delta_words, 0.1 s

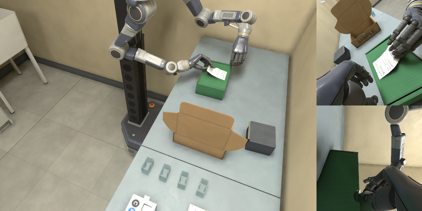R 296 798 1010, 91 32 -25, 38 -44 81, 0, tips 15 41 124, 21 51 125, 4 48 125, -12 45 121, -27 49 109. L 424 768 1027, 0 100 0, 34 0 94, 30, tips 15 -24 124, 21 -70 126, 4 -70 126, -13 -70 121, -27 -72 109. Base. Camera 1783, 0 74 67, 100 0 0

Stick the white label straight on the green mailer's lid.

R left 1 down 7 tipleft 2t501506498i500495498m500498499l500501500 L right 0 open 1t500501501i500500500m500500500r500500500l499500500 B500500500
